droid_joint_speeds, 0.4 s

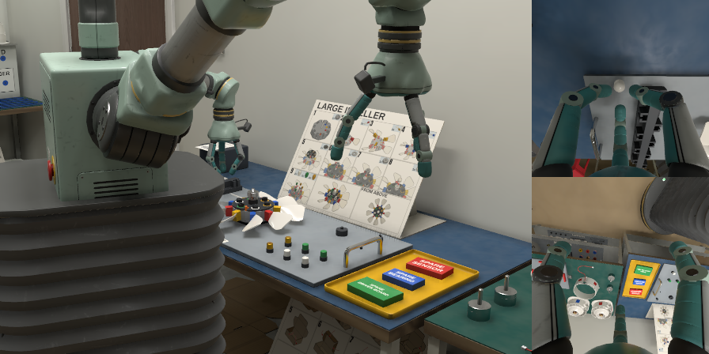R joints -17 133 25 111 -79 94 95, 389 -346 343, 0 0 -100, 0 100 0, 142, tips 0 -82 147, 71 41 147, -71 41 147. L joints 90 67 -114 46 -98 87 -87, 449 672 56, 0 0 -100, 78 -63 0, 30, tips 0 23 147, 20 -11 147, -20 -11 146. Torso joints 355. Base. Camera -135 -1200 584, 34 90 -27, 93 -36 0

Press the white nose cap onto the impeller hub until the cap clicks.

[0.00, 0.00, 0.00, 0.00, 0.00, 0.00, 0.00, 0.00, 0.000, 0.000, 0.000, 0.000, 0.000, 0.000, 0.000, 0.000, 0.000, -0.19, -0.07, 0.06, -0.15, 0.12, -0.11, -0.05, 0.79, 0.000, 0.000, 0.000, 0.000, 0.000, 0.000, 0.000, 0.000, 0.000, 0.000, 0.000, 0.000, 0.000]
